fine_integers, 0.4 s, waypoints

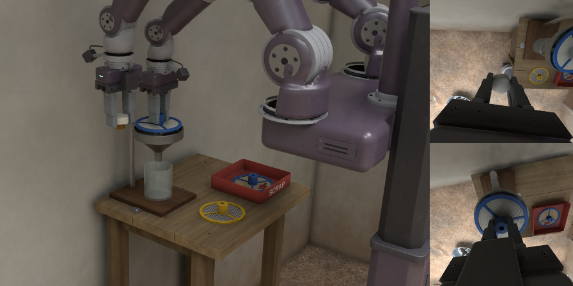R 528 14 238, 1 0 -100, 0 -100 0, 27. L 476 214 294, 0 0 -100, -17 -99 0, 36. Base. Camera -432 1190 746, 52 -78 -36, -82 -57 4
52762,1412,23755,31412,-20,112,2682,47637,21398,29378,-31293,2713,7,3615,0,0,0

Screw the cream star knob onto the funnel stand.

52796,1423,21113,31413,-21,115,0,47676,21402,29364,-31295,2712,13,73,-1,0,1
